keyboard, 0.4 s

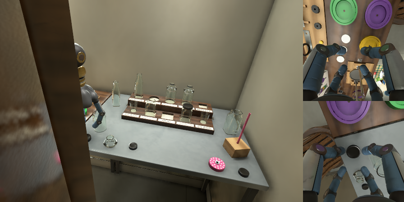R -246 423 548, 0 100 0, 94 -1 34, 68, tips 0 -44 179, 43 0 179, 0 44 179, -44 0 179. L -497 326 710, 0 100 0, 65 0 -76, 59, tips 0 39 179, 40 0 179, 0 -39 179, -39 0 179. Base. Camera 493, 3 47 88, 100 -7 0

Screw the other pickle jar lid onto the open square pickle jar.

R> a1 f25 s1
